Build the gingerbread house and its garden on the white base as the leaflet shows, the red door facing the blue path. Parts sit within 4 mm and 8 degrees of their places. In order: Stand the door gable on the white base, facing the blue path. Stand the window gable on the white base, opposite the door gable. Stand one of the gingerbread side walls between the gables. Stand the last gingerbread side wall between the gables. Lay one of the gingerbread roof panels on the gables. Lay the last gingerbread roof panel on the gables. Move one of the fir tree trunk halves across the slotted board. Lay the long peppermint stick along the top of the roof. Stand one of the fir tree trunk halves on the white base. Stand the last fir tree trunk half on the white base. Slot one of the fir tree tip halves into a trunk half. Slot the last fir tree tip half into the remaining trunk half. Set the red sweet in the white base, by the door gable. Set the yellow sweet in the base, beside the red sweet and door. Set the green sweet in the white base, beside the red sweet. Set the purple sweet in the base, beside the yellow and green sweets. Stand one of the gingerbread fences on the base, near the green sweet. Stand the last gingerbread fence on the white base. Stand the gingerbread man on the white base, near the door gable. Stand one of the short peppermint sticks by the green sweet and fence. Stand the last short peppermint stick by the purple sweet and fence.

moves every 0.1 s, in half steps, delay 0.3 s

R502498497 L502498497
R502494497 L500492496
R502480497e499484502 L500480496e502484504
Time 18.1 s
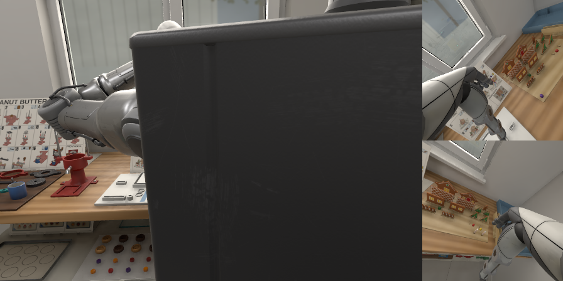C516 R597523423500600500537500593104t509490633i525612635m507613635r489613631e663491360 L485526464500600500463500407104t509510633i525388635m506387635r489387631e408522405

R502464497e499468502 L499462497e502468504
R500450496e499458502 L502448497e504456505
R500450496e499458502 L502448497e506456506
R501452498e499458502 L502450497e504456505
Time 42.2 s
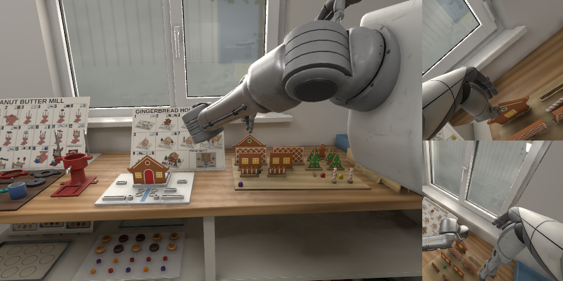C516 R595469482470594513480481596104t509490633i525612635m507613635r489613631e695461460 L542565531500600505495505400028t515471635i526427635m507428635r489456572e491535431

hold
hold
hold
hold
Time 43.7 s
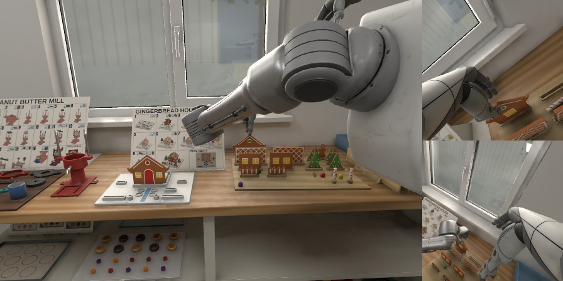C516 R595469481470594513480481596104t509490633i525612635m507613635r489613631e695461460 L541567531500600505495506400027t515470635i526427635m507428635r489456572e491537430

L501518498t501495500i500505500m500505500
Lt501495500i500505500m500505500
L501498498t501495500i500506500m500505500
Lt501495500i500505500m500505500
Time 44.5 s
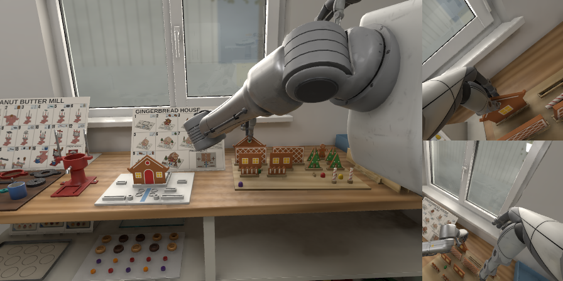C516 R595469481470594513480481596104t509490633i525612635m507613635r489613631e695461460 L541574531500600505495505400004t517460635i526439636m507439636r489456572e492541429

Lt502484494i498507497m500506497r500500497
Lt501485495i498508497m500507497r500500497
L499490497t501486495r500500497
L499478497t501486495r500500497
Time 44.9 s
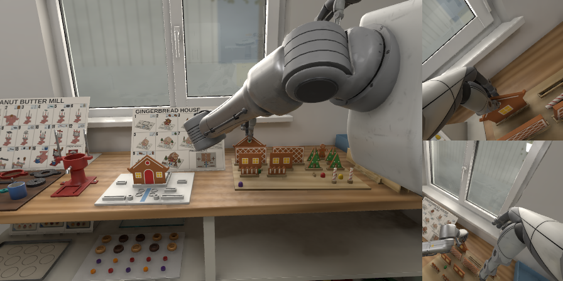C516 R595469482470594513480481596104t509490633i525612635m507613635r489613631e695461460 L541574531500600505495505400002t517458634i526439636m507439635r489456569e492541429

L501464498t501486495r500499497e496478511
L501452498t501486495r500499497
L494432494t501486495r500499497
L485410491t501486495r500499497
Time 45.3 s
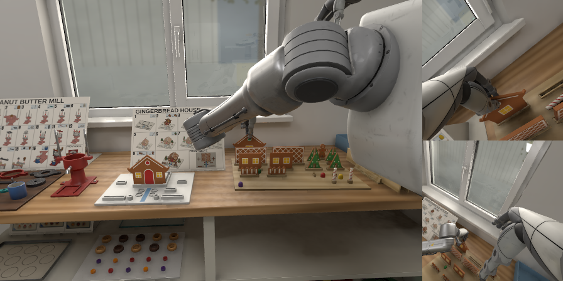C516 R595469481470594513480481596104t509490633i525612635m507613635r489613631e695461460 L541572531500600505495506400002t517458634i526439635m507440635r489456566e492540429

L467406485t501486495r500499497
L446414477t501486495
L425436469499500502500t501486495r500499499
L408464464t501486495
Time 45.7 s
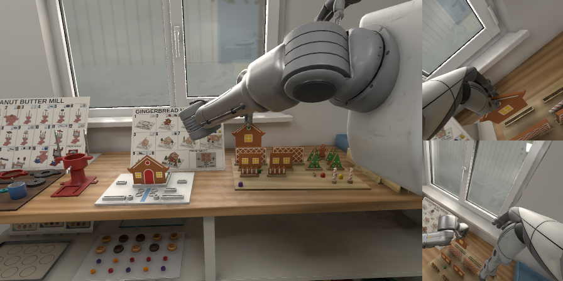C516 R595469481470594513480481596104t509490633i525612635m507613635r489613631e695461460 L538554530500600506495506400002t517458634i526440635m507440635r489455562e487530431

L398490460t501486495e437486446
L396508459t501486495e437492437
L398516460t501486495
L400518461501498503500t500486495
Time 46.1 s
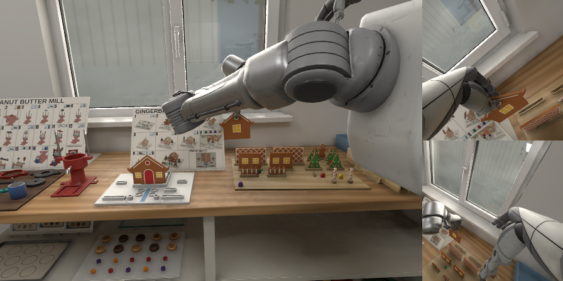C516 R595469481470594513480481596104t509490633i525612635m507613635r489613631e695461460 L519546522500600506495506400002t517458634i525440635m507440635r489454561e474525422

L402518461t500486495
L401518460t500486495
L401518460499500502500t500486495
L401518460t500486495
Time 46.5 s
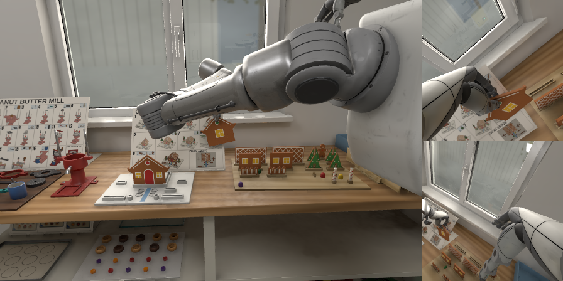C516 R595469481470594513480481596104t509490633i525612635m507613635r489613631e695461460 L500549515499600506495506400002t517458634i525440635m507440635r489454561e465525411

L401518460t500486495
L401516462499498502500t500486495
L401516462t500486495
L402518461t500486495
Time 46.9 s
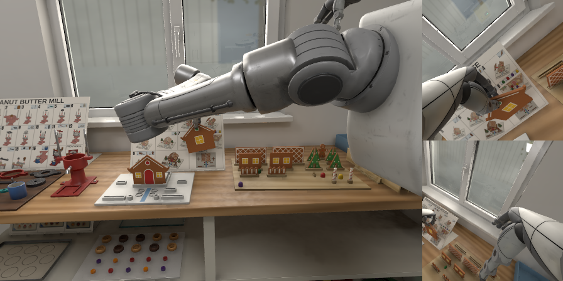C516 R595469481470594513480481596104t509490633i525612635m507613635r489613631e695461460 L478554507498600506495506400002t517458634i525440635m507440635r489454561e457523396

L403520459t500486495
L405522460501498503500t500486495
L417524467t500486495
L435528473t500486495
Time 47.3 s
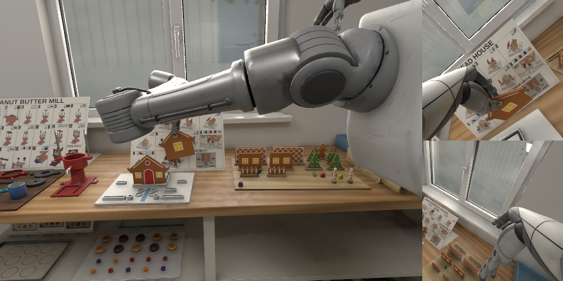C516 R595469481470594513480481596104t509490633i525612635m507613635r489613631e695461460 L454559497498600505496505400002t517458634i525440635m507440635r489454561e450519382

L460528481t500486495
L485524491t500486495e502506501
L499518497t500486495e502504504
L504508500t500486495
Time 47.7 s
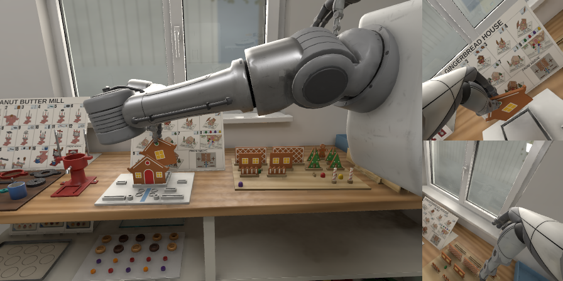C516 R594469481470594513480481596104t509490633i525612635m507613635r489613631e695461460 L439564492497600506497506400002t517458634i525440635m507440635r489454561e449519377

L504502498t500486495
Lt499486495
Lt499486495
Lt499486495
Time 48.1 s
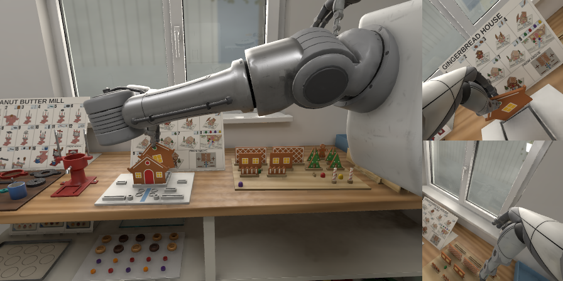C516 R595469481470594513480481596104t509490633i525612635m507613635r489613631e695461460 L439568492496600506497506400002t517458634i525440635m507440635r489454561e449520376

Lt499486495
Lt499486495
Lt499486495
L505496499t499486495
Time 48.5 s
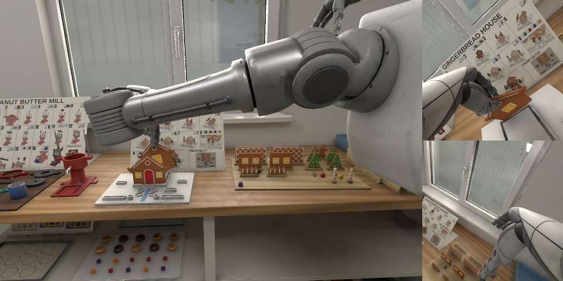C516 R594469481470594513480481596104t509490633i525612635m507613635r489613631e695461460 L438568492496600506497506400002t517458634i525440635m507440635r489454561e449520376

L507496500t499486495
L505496499t499486495
Lt499486495
Lt499486495
L502494497t499486495
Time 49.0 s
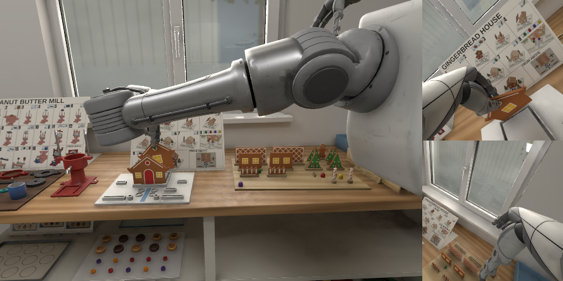C516 R595469481470594513480481596104t509490633i525612635m507613635r489613631e695461460 L439568492496600506497505400002t517458634i525440635m507440635r489454561e449520376

L502482497501500503500t499486495
L504470498500500507500t499486495
L505468496502500515500t499486495
L509478493503500523500t499486495
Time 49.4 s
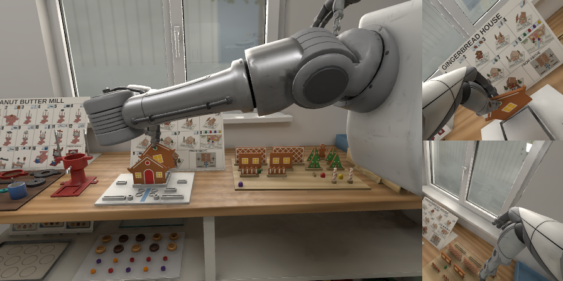C516 R595469481470594513480481596104t509490633i525612635m507613635r489613631e695461460 L439568492496600506497505400002t517458634i525440635m507440635r489454561e449520376

L509498493503500523500t499486495
L506514494501500517500t499486495
L504522498501500510500t498486495
L504520498t498486495
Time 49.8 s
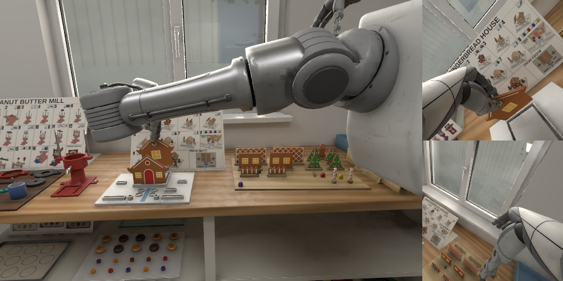C516 R595469481470594513480481596104t509490633i525612635m507613635r489613631e695461460 L439563491484598507496506400002t517458634i525440635m507440635r489454561e448517374

L504512498t498486495i499507498
L504504498t498486495
Lt498486495
Lt498486495
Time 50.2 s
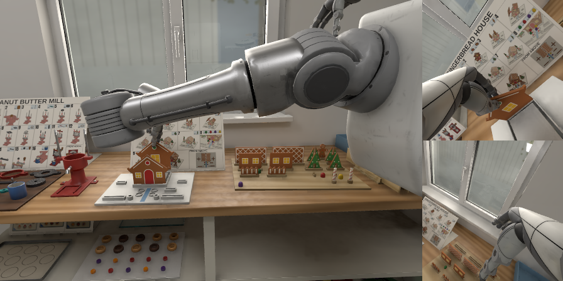C516 R594469481470594513480481596104t509490633i525612635m507613635r489613631e695461460 L439568491478597507496507400002t517458634i525440635m507440635r489454561e449520374

L501496498t498486495
Lt498486495
Lt498486495
Lt498486495
L502498497501500503500t498486495
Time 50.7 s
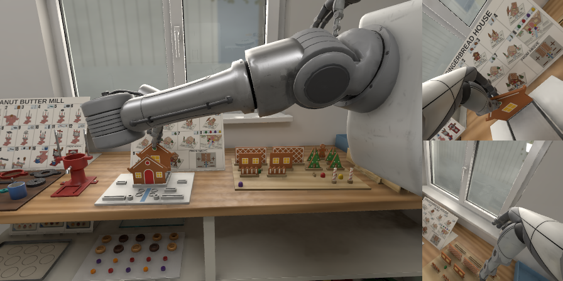C516 R595469481470594513480481596104t509490633i525612635m507613635r489613631e695461460 L439568491478597507496507400002t517458634i526440636m507440635r489454561e449521374

L501502498501500505500t498486495
L503506499501498505500t498486495
L504508498t498486495
L504506498t498486495
L507502497t498486495
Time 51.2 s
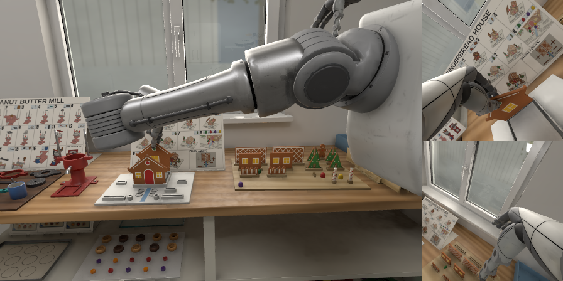C516 R595469481470594513480481596104t509490633i525612635m507613635r489613631e695461460 L439569491476597508495507400002t517458634i526440636m507440635r489454561e449521374

L507502497t498486495
L501504498501500498500t498486495
L498508499500500496500t498486495
L497510498501500494500t498486495
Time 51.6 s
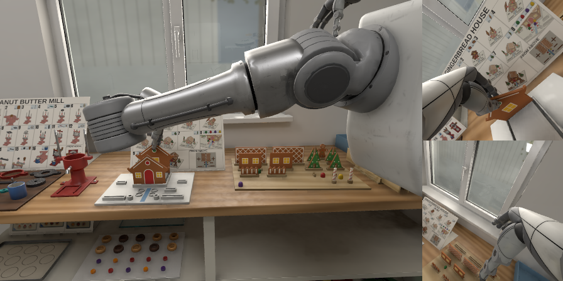C516 R595469481470594513480481596104t509490633i525612635m507613635r489613631e695461460 L439570491475596508496507400002t517458634i526440636m507440635r489454561e449523373

L495508497t498486495
L497504498499500497500t498486495
Lt498486495
Lt498486495
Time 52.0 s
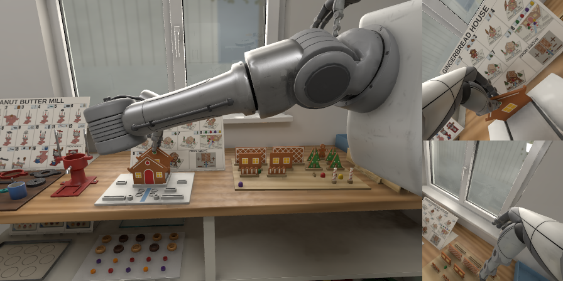C516 R595469481470594513480481596104t509490633i525612635m507613635r489613631e695461460 L439573491477597508496508400002t517458634i526440636m507440635r489454561e450524373

Lt498486495
Lt498486495
Lt498486495
Lt497486495
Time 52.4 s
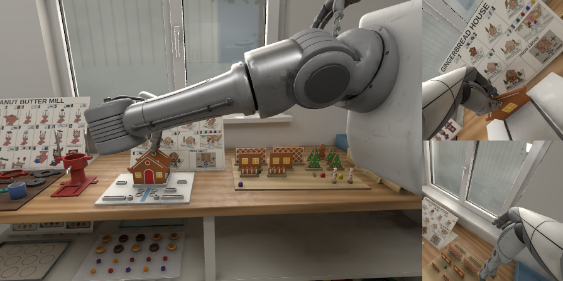C516 R595469481470594513480481596104t509490633i525612635m507613635r489613631e695461460 L438574491479597508497507400002t517458634i526440636m507440635r489454561e450524374

L504498498t498490497i499505498m499504498
Lt499497499i500502499m500501499
L504500498t500501500i500499500m500499500
hold
L501498498i500499500m500499500
Lt500501500i500499500m500499500
Lt500503500i500496500m500496500
L502494497t499508500i500493500m500493500r500501503
L504490498t498510499i500491499m500491500r500501506
L507478497i500492499m500492500
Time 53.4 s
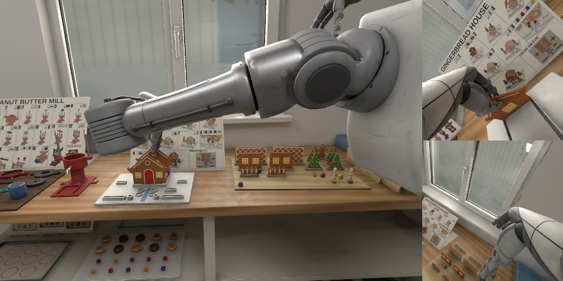C516 R595469481470594513480481596104t509490633i525612635m507613635r489613631e695461460 L438574491479597508497507400006t517460635i526438636m507438635r489454561e450524374

L512468495t499505500i500495500m500496500r500501506
L526460495r500501505
L544458496501500498500r500502504
L570470500500502496500
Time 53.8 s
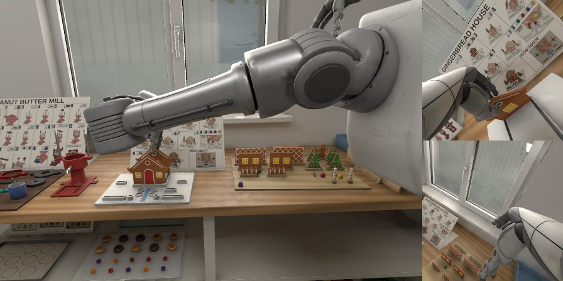C516 R594469481470594513480481596104t509490633i525612635m507613635r489613631e695461460 L438572491479597508497507400024t515469634i526429635m507429635r489455566e449523373

L593488504499502495500
L605498507497500493500
L607502508500500493500
L607504508500502493500
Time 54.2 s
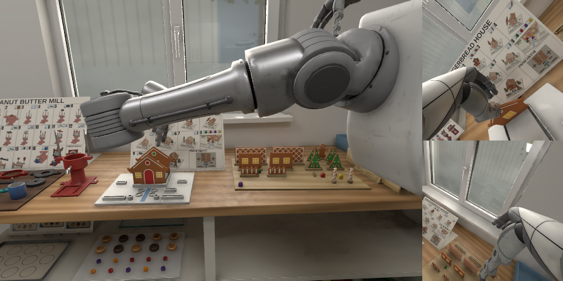C516 R595469481470594513480481596104t509490633i525612635m507613635r489613631e695461460 L448565491480598509496508400028t515472634i526427636m507428635r489457571e449521373

L605506507500502493500
L605506507500500493500
L608506506498500492500
L607506508497502493500
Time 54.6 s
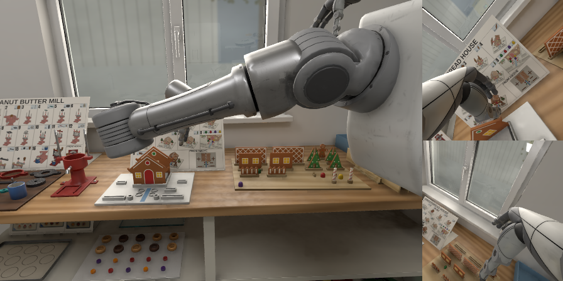C516 R595469481470594513480481596104t509490633i525612635m507613635r489613631e695461460 L470566493485599508496507400028t515472634i526427636m507428635r489457571e452528379

L605506507499502495500
L605506507500500493500e538532550
L605506507500500493500e541530552
L606508505500502493500
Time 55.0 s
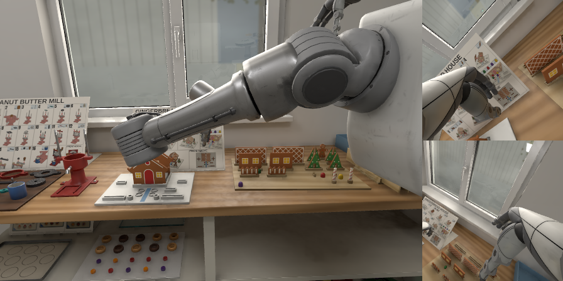C516 R595469481470594513480481596104t509490633i525612635m507613635r489613631e694461460 L493567495490599507496506400028t515472634i526427636m507428635r489457571e458536388

L605510507500502493500
L603510507500500493500
L596514506499500495500
L579520505499500495500
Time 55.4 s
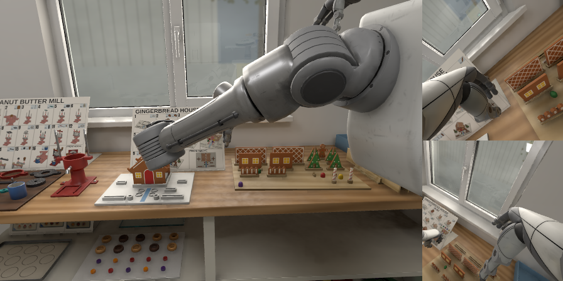C516 R595469481470594513480481596104t509490633i525612635m507613635r489613631e694461460 L515569497495600507496506400028t515472634i526427636m507428635r489457571e466543398

L556522503
L530524501
L508522498501502498500
L499514497
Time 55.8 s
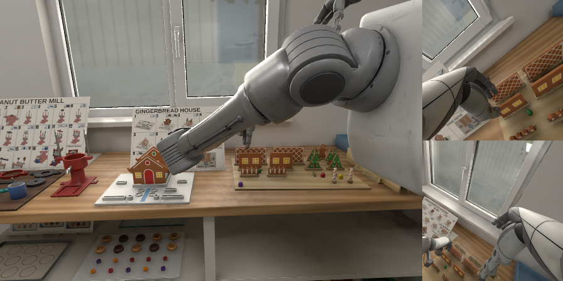C516 R595469482470594513480481596104t509490633i525612635m507613635r489613631e694461460 L536573499499600506496506400028t515472634i526427636m507428635r489457571e478550407

L498506499
hold
hold
hold
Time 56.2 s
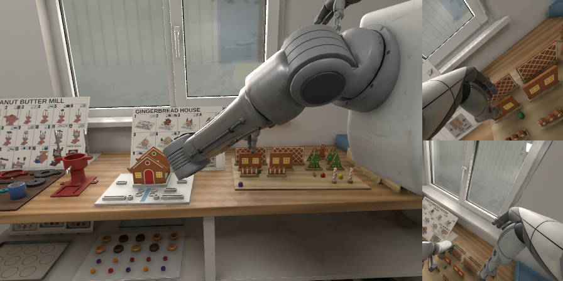C516 R595469481470594513480481596104t509490633i525612635m507613635r489613631e695461460 L539578499500600506496506400028t515472634i526427636m507428635r489457571e480553407

hold
L499498497
L498498496
hold
hold
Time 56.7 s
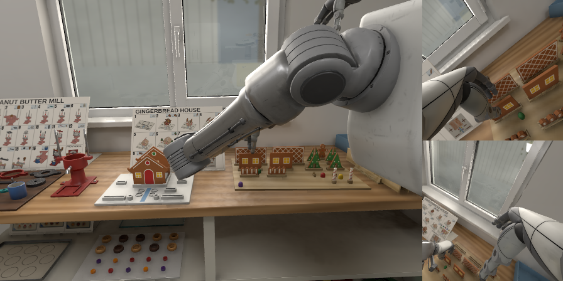C516 R595469481470594513480481596104t509490633i525612635m507613635r489613631e695461460 L539578499500600506496506400028t515472634i526427636m507428635r489457571e480553407

hold
Le487476511
Le469448517
Le463432520
Le466426522
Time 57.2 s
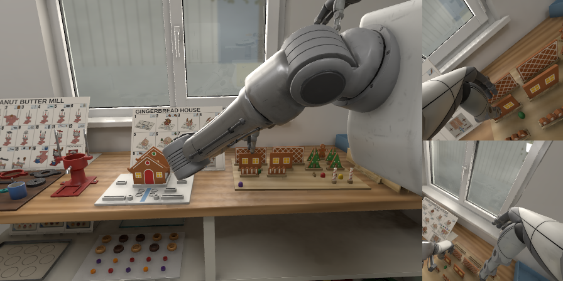C516 R595469481470594513480481596104t509490633i525612635m507613635r489613631e695461460 L539578499500600506496506400028t515472634i526427636m507428635r489457571e480553407

Le471432518
hold
hold
L501500498t500499500i500501500
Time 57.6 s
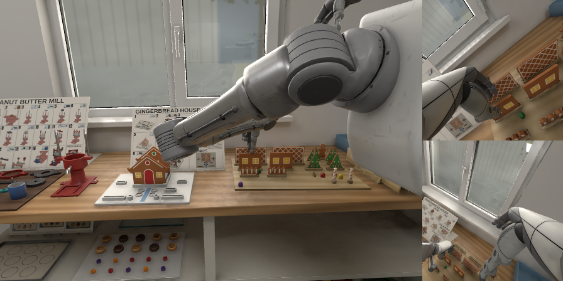C516 R595469481470594513480481596104t509490633i525612635m507613635r489613631e694461460 L539578499500600506496506400028t515472634i526427636m507428635r489457571e473540410

L502516501t501495500i500504500m500503500e505504503
L502534501t501494500i500505500m500505500
L502534501i500506500
L501526498t501495500i500506500m500505500
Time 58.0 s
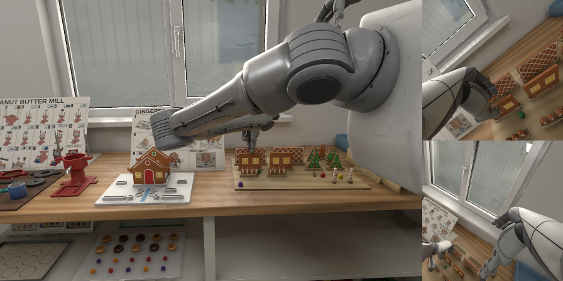C516 R595469481470594513480481596104t509490633i525612635m507613635r489613631e695461460 L539578499500600506496506400028t515472634i526427636m507428635r489457571e471536411

L501512498t501495500i500506500m500505500
Li499506500m500505500
L501498498t501495500i499506500m500505500
Lt501496500i500506500m500505500
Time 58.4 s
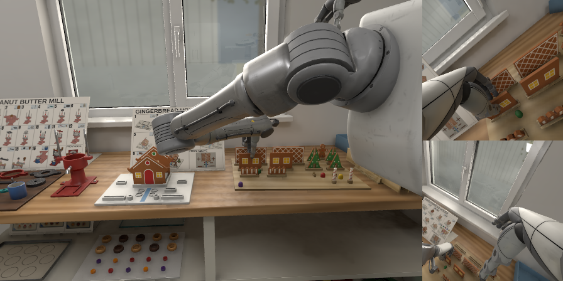C516 R595469481470594513480481596104t509490633i525612635m507613635r489613631e695461460 L539585500500600506496506400016t516465634i526434636m507433635r489457571e472538411

Lt501495500i500506500m500505500
Lt500500499i500501499m500505500
Lt501496498i499504498m499501499
Lt501489497i499506498m499503498r500500499
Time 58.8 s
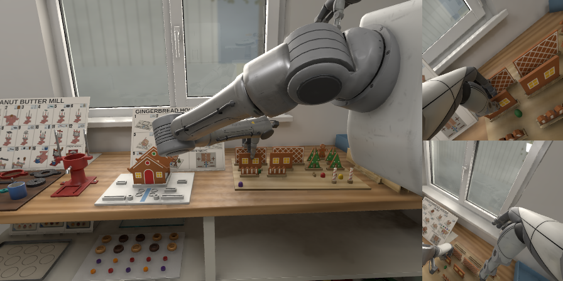C516 R595469481470594513480481596104t509490633i525612635m507613635r489613631e695461460 L539585500500600506496506400005t517461635i526440636m507439635r489457571e472539410

Lt502483495i498508498m499504497r500500497
Lt502483495i498508497m500506497
L501488498t502484494i497509496r500500497
L499474497500498500500t501484494r500500497
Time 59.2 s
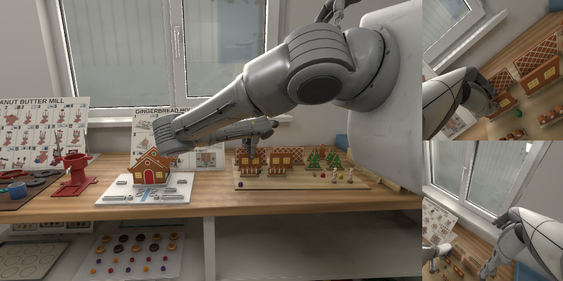C516 R595469481470594513480481596104t509490633i525612635m507613635r489613631e695461460 L539585500500600506496506400003t517460635i526442636m507441635r489457570e472539410

L491460495500496500500t501484495r500500497
L478454494500492500500t501485495r500499497
L452450490500482500500t501485495r500499497
L429450486500470500500t501484495r500499497e470470480
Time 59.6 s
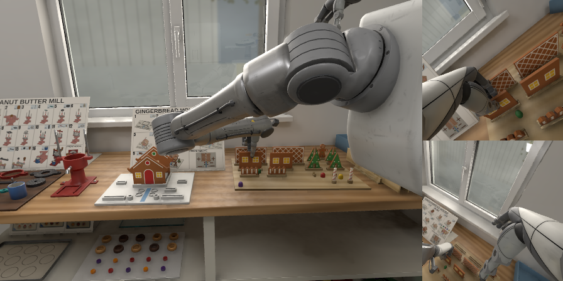C516 R595469481470594513480481596104t509490633i525612635m507613635r489613631e695461460 L539583500501600506496506400002t517459634i525441636m507441635r489457567e472538411

L412458483501464498500t501484495r500499497e465466472
L408466483501464498500t501484495e467474466
L406472482500464500500t501485495r500499498e471480467
L408474483500462500500t501485495r500498499e474480469
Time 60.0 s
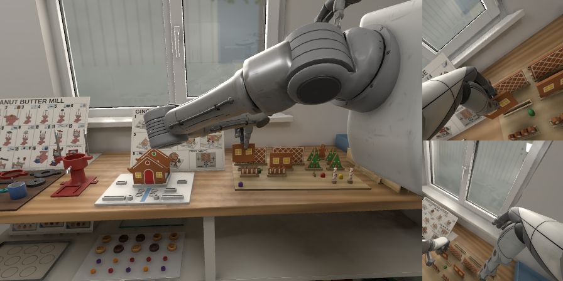C516 R595469481470594513480481596104t509490633i525612635m507613635r489613631e695461460 L529573498500600506510506401002t517460635i525441636m507441635r489456563e467532408

L408474483500462500500t501485494
L408476483500462500500t501485494i499509497
L408476483502464501500t501485495
L408474483502464501500t501485495
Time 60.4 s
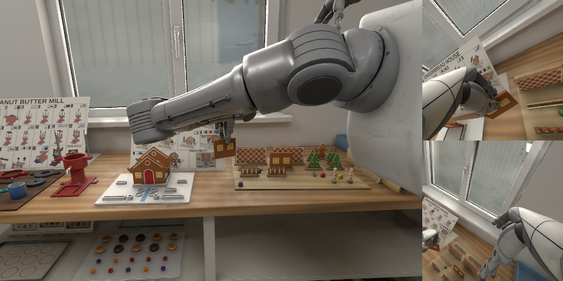C516 R595469481470594513480481596104t509490633i525612635m507613635r489613631e695461460 L509567494500600507536507407002t517459635i525441636m507441635r489454560e460527400

L408474483500462500500t501485495e483472478
L408474483500462500500t501484495
L408474483502462501500t501484495
L410474484502464501500t501484495
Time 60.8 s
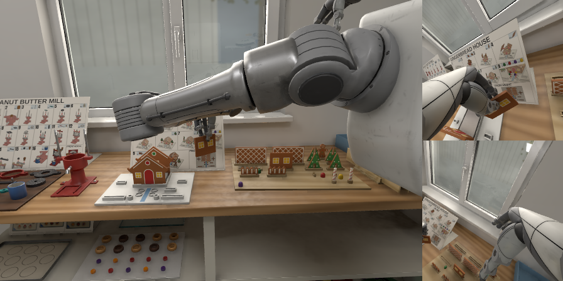C516 R595469481470594513480481596104t509490633i525612635m507613635r489613631e695461460 L489562491499600508560507420002t517460635i527442636m507441635r489453560e455523392

L408474483500464500500t501484495
L411474482501462498500t501484495
L411474482502462501500t501484495e494480494
L411474482502464501500t501484494m499507497
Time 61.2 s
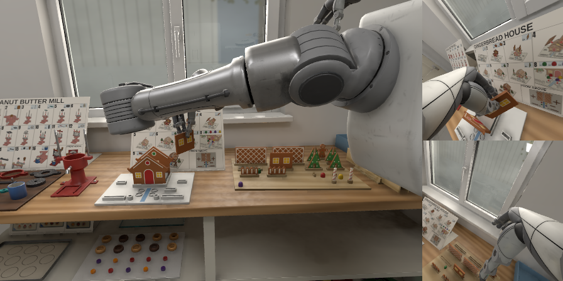C516 R595469481470594513480481596104t509490633i525612635m507613635r489613631e695461460 L469557487497600508580507440002t517460635i527442636m507441635r489453560e451517387

L410474484502464501500t501484494
L412480483500464500500t501484494
L412492483500464500500t501485495
L417504483502466501500t501485495
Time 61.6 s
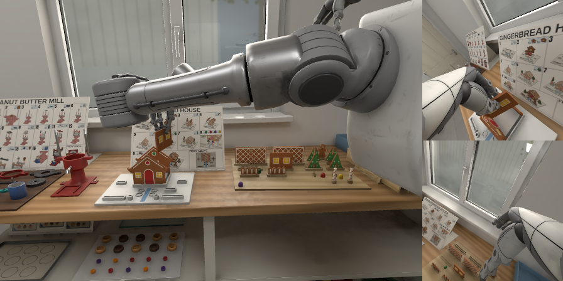C516 R595469481470594513480481596104t509490633i525612635m507613635r489613631e695461460 L446551483497600508594506467002t517459635i527442636m507441635r489453560e449512384

L436524486502472501500t501484495
L459542490502482501500t501484495e506516510
L482542494499492502500t501484495
L497528498t501484495
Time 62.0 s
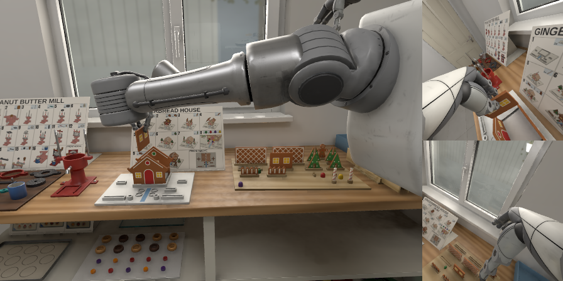C516 R595469481470594513480481596104t509490633i525612635m507613635r489613631e695461460 L429550480496600508599505490002t517460635i527442636m507441635r489453560e450512384

L504514498t501484495
L504506498502500501500t501484495
Lt501484494
Lt501484494
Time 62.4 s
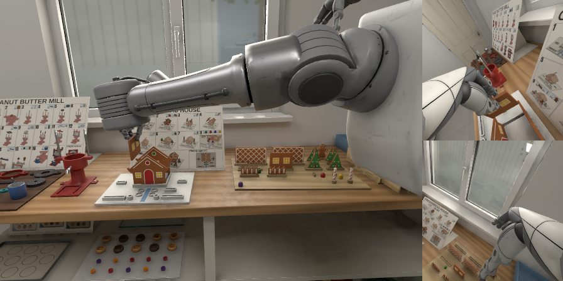C516 R594469481470594513480481596104t509490633i525612635m507613635r489613631e695461460 L423559479495600507600505498002t517460635i527442636m507441635r489453560e450515385

Lt501484494
Lt501484495
Lt501484495
Lt501484495
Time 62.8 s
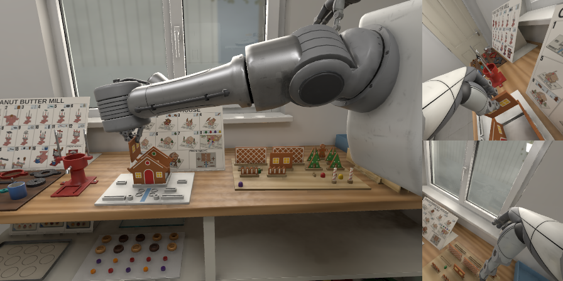C516 R595469481470594513480481596104t509490633i525612635m507613635r489613631e695461460 L423560479495600508600505499002t517459635i527442636m507441635r489453560e450515385

L505496499t501484494
Lt501484494
Lt501484494
L504496498t501484495
